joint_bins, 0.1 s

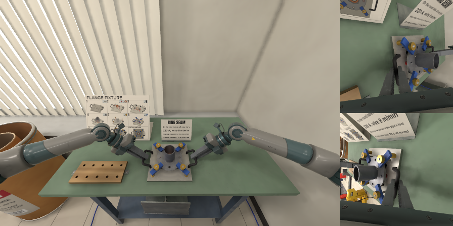R joints 59 55 -72 117 -84 57 -130, 508 -134 190, -1 65 -76, 2 -76 -65, 12. L joints 60 57 -74 118 95 -55 52, 506 137 191, 1 -65 -76, 0 -76 65, 12. Torso joints 708. Base. Head 0 35. Camera 142 0 750, 81 0 -58, 0 -100 0

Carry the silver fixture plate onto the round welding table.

129 128 129 129 128 129 130 1 129 128 129 129 129 127 129 0 128 128 128 128 128 128
